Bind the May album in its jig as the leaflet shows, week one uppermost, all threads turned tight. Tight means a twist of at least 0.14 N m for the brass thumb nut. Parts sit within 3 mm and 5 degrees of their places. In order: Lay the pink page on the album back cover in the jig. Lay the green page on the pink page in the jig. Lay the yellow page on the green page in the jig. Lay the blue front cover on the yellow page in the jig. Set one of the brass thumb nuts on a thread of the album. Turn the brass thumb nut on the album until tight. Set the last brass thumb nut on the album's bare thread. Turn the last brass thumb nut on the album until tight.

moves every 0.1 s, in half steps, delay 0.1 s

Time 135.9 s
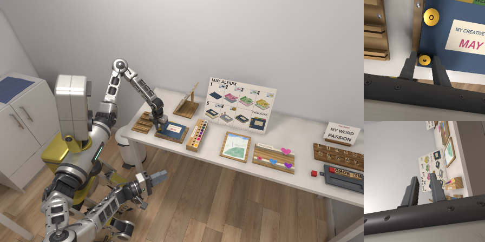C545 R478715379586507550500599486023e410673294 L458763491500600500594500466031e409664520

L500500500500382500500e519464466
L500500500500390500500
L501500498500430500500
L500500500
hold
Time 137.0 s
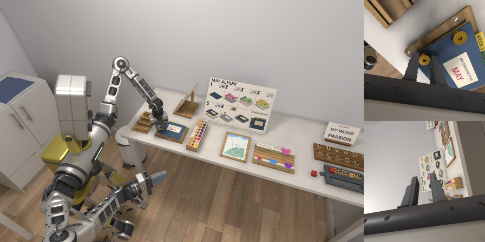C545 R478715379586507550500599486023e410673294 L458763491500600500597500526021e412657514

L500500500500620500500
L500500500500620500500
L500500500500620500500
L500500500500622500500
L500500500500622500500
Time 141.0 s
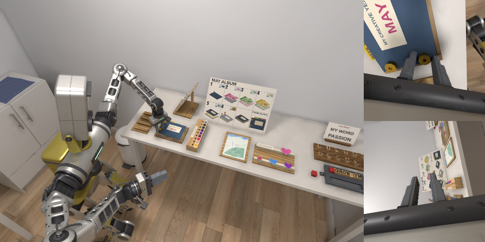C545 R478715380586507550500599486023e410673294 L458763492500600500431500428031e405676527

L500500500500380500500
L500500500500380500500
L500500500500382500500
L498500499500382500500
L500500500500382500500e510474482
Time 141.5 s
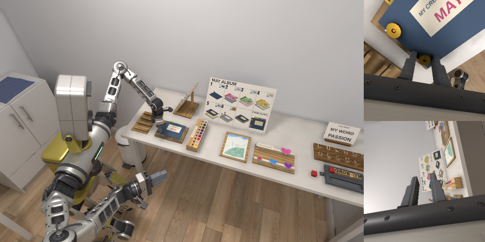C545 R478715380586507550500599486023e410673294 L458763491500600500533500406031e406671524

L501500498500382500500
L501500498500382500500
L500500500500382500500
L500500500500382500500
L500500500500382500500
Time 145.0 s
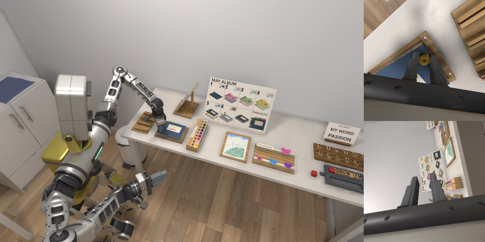C545 R478715379586507550500599486023e410673294 L458764491500600500473500596021e404681530

L500500500500570500500
L500500500500526500500
hold
hold
L500500500500488500510
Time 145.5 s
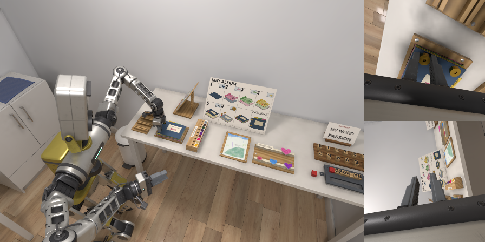C545 R478715379586507550500599486023e410673294 L458764491500600500515500599021e403683530

L500500500500470500509
L500500500500436500500
L500500500500402500500
L500500500500386500500
L500500500500382500500
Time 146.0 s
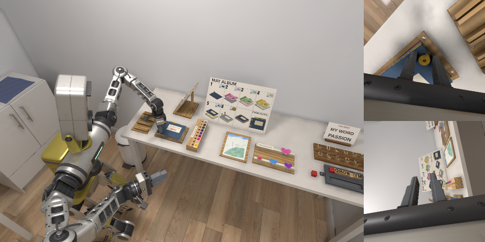C545 R478715379586507550500599486023e410673294 L458764491500600500461500592030e404682530

L500500500500380500500e502484494
L500500500500382500500
L499500502500382500500
L500500500500382500500
L500500500500382500500
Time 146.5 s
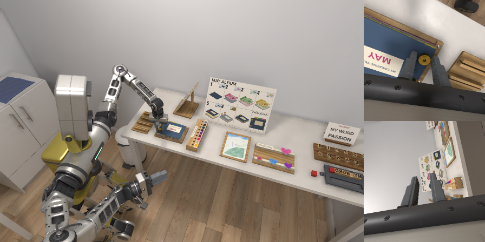C545 R478715380586507550500599486023e410673294 L458764492500600500400500507030e404679528

L500500500500382500500
L500500500500382500500
L500500500500382500500
L500500500500382500500e505478488
L498500499500382500500
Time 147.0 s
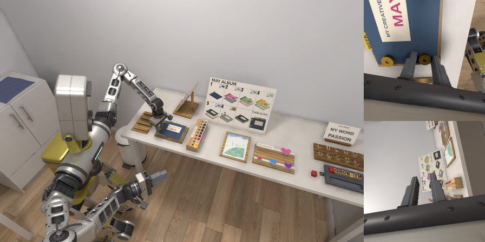C545 R478715380586507550500599486023e410673294 L458764492500600500449500414030e405676527

L498500499500382500500
L500500500500380500500
L500500500500380500500
L500500500502382501500
L500500500502382501500
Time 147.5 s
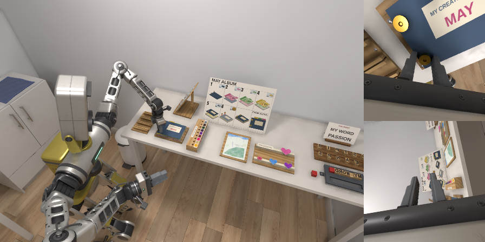C545 R478715380586507550500599486023e410673294 L458764491500600500553500415030e407670524

L500500500500382500500
L500500500500382500500
L500500500500382500500
L501500498500382500500e516466472
L501500498500390500500
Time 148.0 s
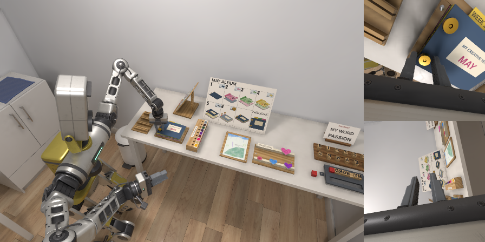C545 R478715380586507550500599486023e410673294 L458764491500600500600500509030e409664519

L500500500500430500500
hold
L500500500500496500500
L500500500
hold
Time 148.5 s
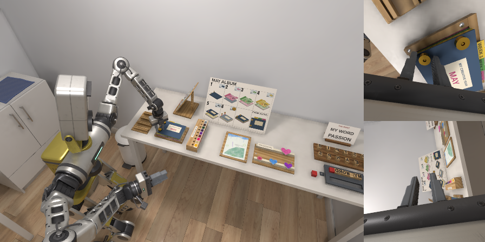C545 R478715380586507550500599486023e410673294 L458764491500600500587500549030e412659515

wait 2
L500500500500546500470
L500500500500592500500
L500500500500610500500
L500500500500612500500
L500500500500612500500
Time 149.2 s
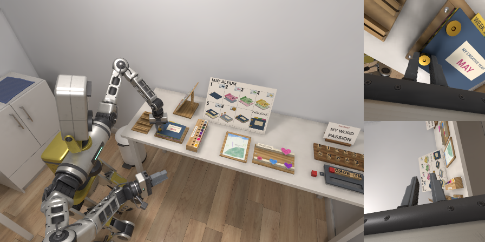C545 R478715380586507550500599486023e410673294 L458764491500600500600500498021e410663519

L500500500500612500500
L500500500500610500500
L500500500500606500500
L499500502500582500500
L499500502500554500500
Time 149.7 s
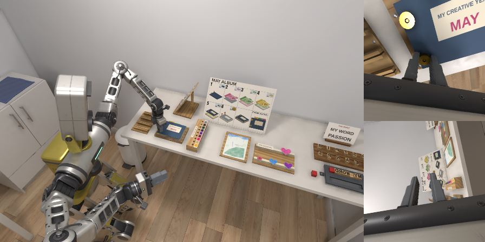C545 R478715379586507550500599486023e410673294 L458764491500600500550500413021e407670524

L498500499500538500500
L498500499500536500500
L498500499500536500500
L499500502500542500500
L499500502500568500500
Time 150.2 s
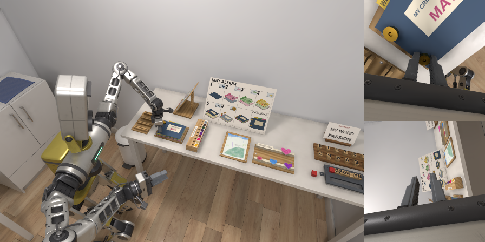C545 R478715380586507550500599486023e410673294 L458764491500600500511500401021e406672525

L499500502500594500500
L499500502500608500500
L499500502500610500500
L499500502500610500500
L499500502500612500500
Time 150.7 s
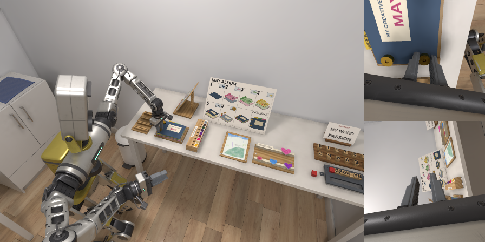C545 R478715379586507550500599486023e410673294 L458764491500600500433500425021e405676527

L499500502500612500500e499504502
L499500502500612500500
L499500502500612500500
L500500500500610500500
L500500500500610500500
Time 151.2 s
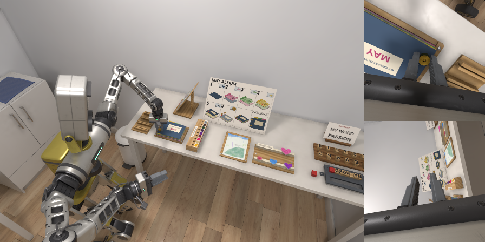C545 R478715379586507550500599486023e410673294 L458764491500600500402500519021e404679528

L502500501500606500500
L500500500500582500500
L500500500500474500500
hold
hold
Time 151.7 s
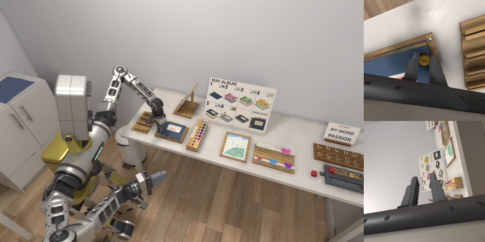C545 R478715380586507550500599486023e410673294 L458764491500600500429500571021e404681529

hold
hold
L500500500500544500500
L500500500500586500500
L500500500500604500500
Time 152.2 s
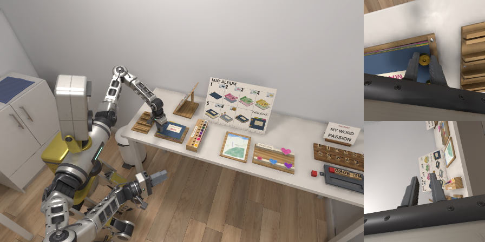C545 R478715380586507550500599486023e410673294 L459764491500600500437500578021e404681529

L500500500500600500500
L500500500500566500500
hold
L500500500500504500500
hold
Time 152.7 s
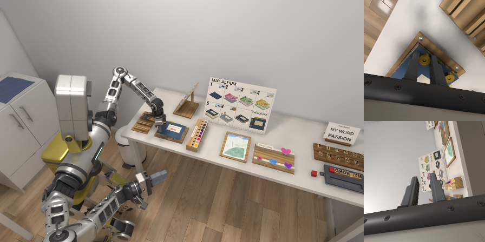C545 R478715379586507550500599486023e410673294 L459764491500600500489500599021e403682530

L500500500500506500500
L498500499500530500500
L498500499500550500500
L501500498500540500500
L501500498
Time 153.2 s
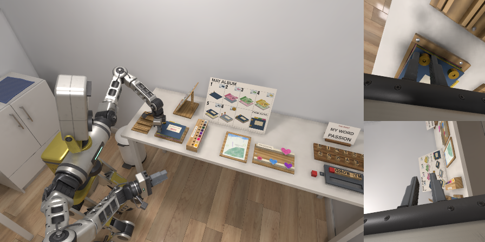C545 R478715380586507550500599486023e410673294 L458764491500600500512500599021e403683530

hold
hold
L501500498498502499525
hold
hold
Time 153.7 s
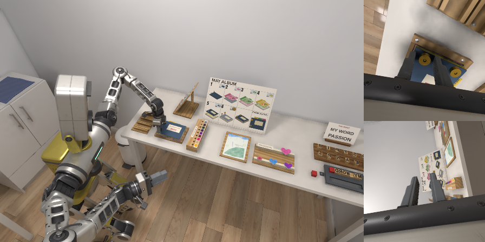C545 R478715379586507550500599486023e410673294 L459764491500600500515500599046e403683530

hold
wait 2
L500480500
L500456500
L500430500
L500412500
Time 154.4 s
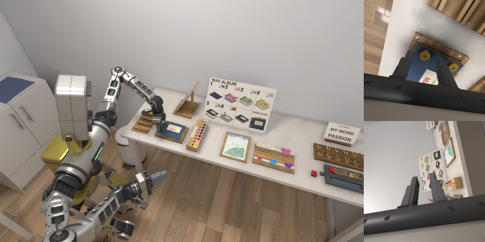C545 R478715379586507550500599486023e410673294 L459757491500600499515501599046e402681530

L500402500
L500406500e479472490
L499430502
L500458500
L500482500
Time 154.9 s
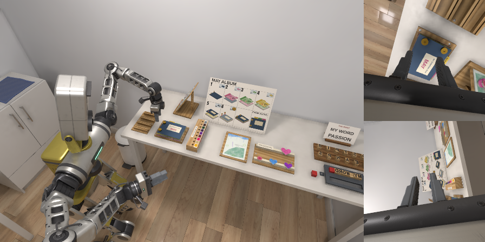C545 R478715379586507550500599486023e410673294 L458735491500600500515500599046e396674527

L500496500
hold
hold
hold
hold
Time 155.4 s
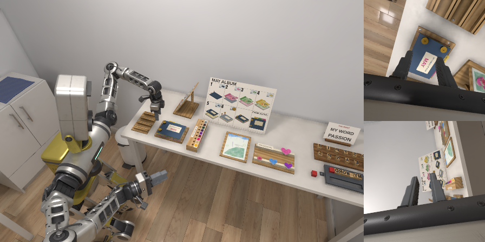C545 R478715380586507550500599486023e410673294 L458734491500600499515501599046e396673527

hold
hold
hold
hold
hold
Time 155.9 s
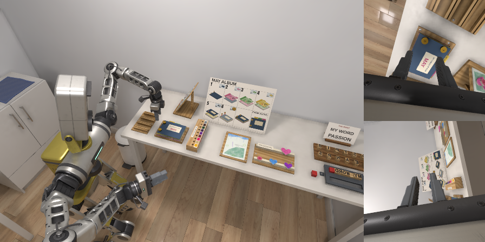C545 R478715380586507550500599486023e410673294 L458734491500600499515501599046e396673527

done
